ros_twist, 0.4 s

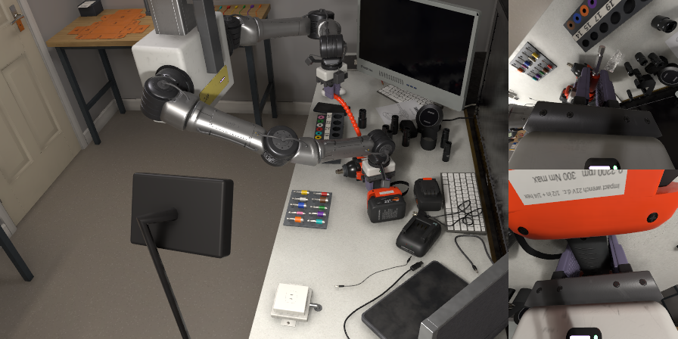R 640 1 31, 0 0 -100, -84 -54 0, 46. L 442 179 265, 0 0 -100, 60 80 0, 14. Base. Camera 816 -1203 1091, -36 70 -62, 92 37 -12

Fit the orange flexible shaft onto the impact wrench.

right_twist: {linear: {x: 0.000, y: 0.000, z: 0.000}, angular: {x: 0.00, y: 0.00, z: 0.00}}
right_gripper: {position: 0.032}
left_twist: {linear: {x: 0.000, y: 0.001, z: 0.000}, angular: {x: 0.00, y: -0.01, z: -1.58}}
left_gripper: {position: 0.000}
cmd_vel: {linear: {x: 0.000, y: 0.000}, angular: {z: 0.000}}
